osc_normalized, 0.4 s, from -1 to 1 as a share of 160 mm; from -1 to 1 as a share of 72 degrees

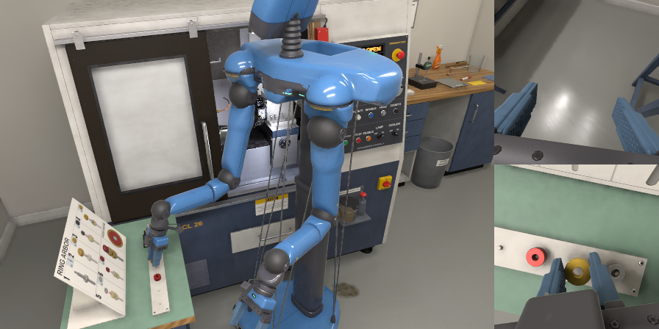R 574 -186 52, 33 1 -94, 4 -100 0, 33. L 496 325 126, 68 15 -72, -1 -98 -21, 94. Base. Camera 821 856 1068, -49 -70 -52, -81 59 -5

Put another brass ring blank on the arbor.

[-0.089, -0.324, 0.324, 0.001, -0.002, -0.110, 0.99, 0.000, 0.000, 0.000, 0.000, 0.000, 0.000, -1.00, 0.000, 0.000, 0.000]
